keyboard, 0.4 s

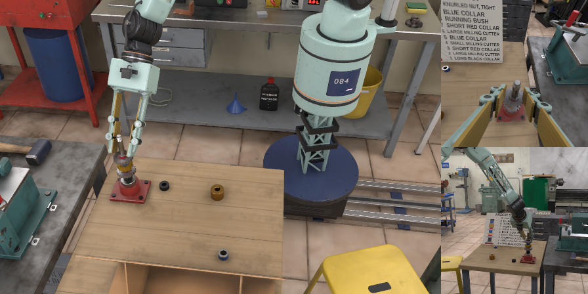R -280 804 877, -18 76 -62, -96 0 28, 44. Base. Camera 994, 0 68 74, 100 0 0

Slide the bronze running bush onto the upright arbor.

> d44 w35 i6 e6 l3
